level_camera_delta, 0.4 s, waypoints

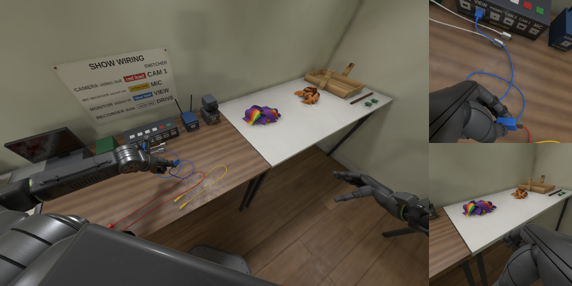R 387 431 194, -59 75 30, 49 4 87, 81, tips 13 -10 103, 18 89 104, 3 90 105, -11 90 102, -24 88 86. L -178 524 337, 83 52 19, 56 -73 -39, 2, tips 6 -31 103, 20 -42 105, 7 -50 106, -8 -34 49, -15 -29 51. Base. Camera 638, 0 75 66, 100 0 0

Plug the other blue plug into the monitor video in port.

R498501505499500500500t500500500i500500500 L498503504499500500498t515459472i493520488m497522486r499500500l501500500 B545557609
